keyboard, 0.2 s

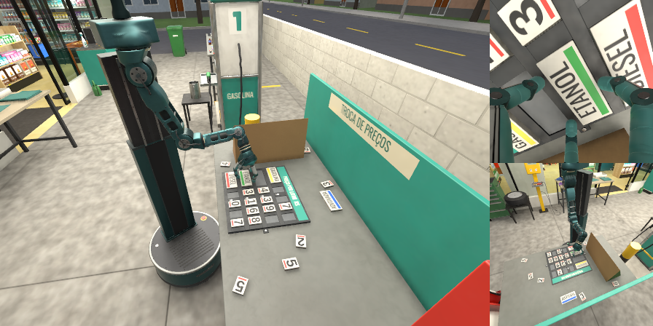R -4 792 940, 0 100 0, -60 0 80, 83, tips 0 -50 153, 43 25 153, -43 25 152. Base. Camera 819, -1 60 80, 100 2 0

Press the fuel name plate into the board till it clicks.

> a2 r4 s1 x17 thumb 0 10 0 index -8 -5 0 middle 8 -4 0
